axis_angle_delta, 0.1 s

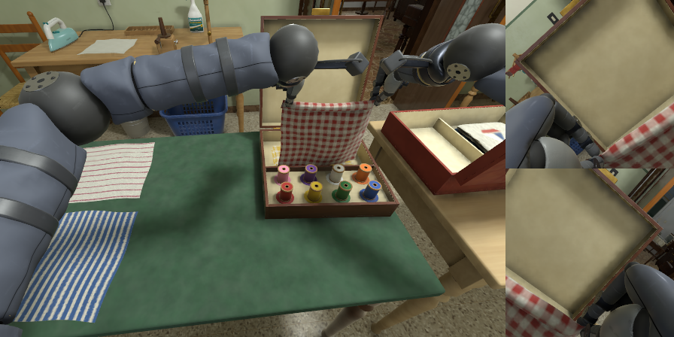R 643 -268 1050, 30 3 -95, 95 10 31, 0, tips 9 41 125, 18 49 125, 6 45 63, -10 43 56, -22 42 51. L 634 -64 1049, 31 -2 -95, -95 5 -31, 0, tips 15 -39 123, 17 -53 124, 7 -45 63, -10 -43 56, -22 -42 51. Base. Head 2 45. Camera 131 3 1320, 71 2 -71, 3 -100 0

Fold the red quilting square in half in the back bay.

right position: 0.8 0.0 -1.1; rotation: -0.13 0.99 -0.05 0.5; thumb: 0.7 1.4 -0.4; index: 0.1 -1.3 -0.5; middle: 0.0 0.0 0.0; ring: 0.0 0.0 0.0; little: 0.0 0.0 0.0
left position: 0.8 0.1 -1.0; rotation: -0.02 1.00 0.00 0.5; thumb: 0.1 -1.4 -0.5; index: 0.1 1.1 -0.5; middle: 0.0 0.0 0.0; ring: 0.0 0.0 0.0; little: 0.0 0.0 0.0
